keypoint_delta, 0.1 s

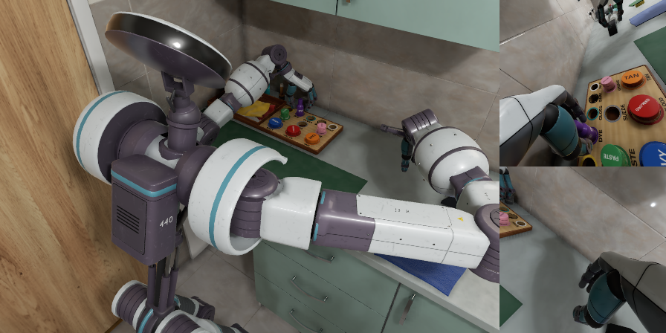R 494 891 1010, 0 100 0, 52 0 85, 40, tips 21 28 153, 30 88 154, 6 88 155. L 177 940 1455, 1 100 4, -98 1 20, 37, tips 21 -29 154, 30 -86 155, 5 -86 155. Base. Camera 1004, -3 66 75, 100 5 0

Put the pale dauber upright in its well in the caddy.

R500500500498500496502500504t500500500i500500500m500500500 L500494500t500501500i500500500m500500500 B500500500
